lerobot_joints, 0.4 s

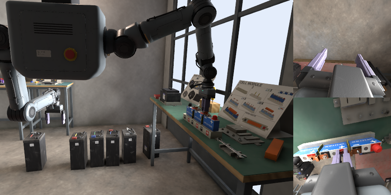R joints 29 119 -72 101 -47 18 165, 171 -694 934, 0 0 -100, -99 -15 0, 12. L joints 4 1 0 96 5 -100 -5, 454 259 751, 0 0 -100, 0 -100 0, 94. Torso joints 420. Base. Camera -770 -295 1175, 98 -7 -19, -6 -100 3
{"right_j1.pos": 29.4, "right_j2.pos": 119.5, "right_j3.pos": -72.3, "right_j4.pos": 100.7, "right_j5.pos": -47.5, "right_j6.pos": 18.4, "right_j7.pos": 164.8, "right_grip.pos": 13, "left_j1.pos": 3.8, "left_j2.pos": 0.8, "left_j3.pos": 0.3, "left_j4.pos": 96.5, "left_j5.pos": 4.5, "left_j6.pos": -100.3, "left_j7.pos": -4.8, "left_grip.pos": 100, "t1.pos": 419.6, "forward.pos": 0.0, "left.pos": 0.0, "turn_left.pos": 0.0}

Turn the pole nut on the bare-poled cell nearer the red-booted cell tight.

{"right_j1.pos": 29.4, "right_j2.pos": 119.4, "right_j3.pos": -72.2, "right_j4.pos": 100.7, "right_j5.pos": -47.7, "right_j6.pos": 18.5, "right_j7.pos": 165.1, "right_grip.pos": 29, "left_j1.pos": 3.8, "left_j2.pos": 0.8, "left_j3.pos": 0.3, "left_j4.pos": 96.5, "left_j5.pos": 4.5, "left_j6.pos": -100.3, "left_j7.pos": -4.8, "left_grip.pos": 100, "t1.pos": 419.4, "forward.pos": 0.0, "left.pos": -0.1, "turn_left.pos": 0.0}
